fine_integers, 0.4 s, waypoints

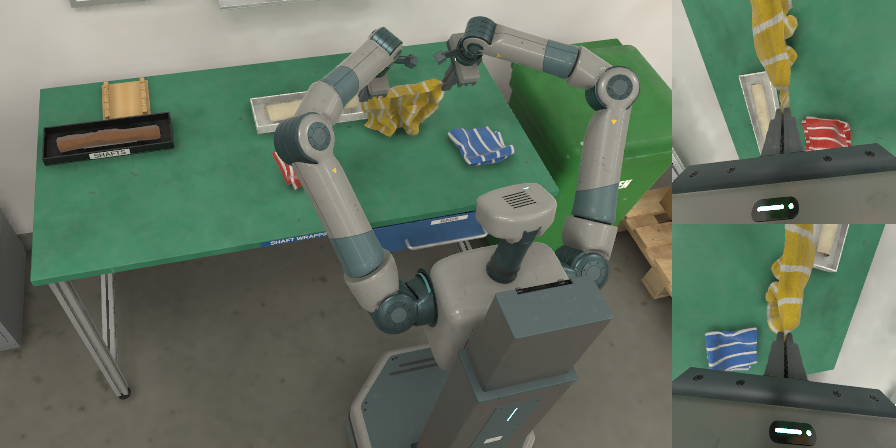R 658 -85 1063, 40 0 -92, 92 0 40, 2. L 657 155 1062, 40 0 -92, -92 0 -40, 2. Base. Camera -574 588 2195, 58 -18 -80, -24 -97 5
65756,-8504,106298,19969,19925,4099,243,65658,15513,106212,-19947,19983,-4092,192,0,0,0

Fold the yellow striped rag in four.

60965,-8501,101526,20214,20008,3917,0,60861,15524,101481,-20036,20170,-3884,0,2,-14,0
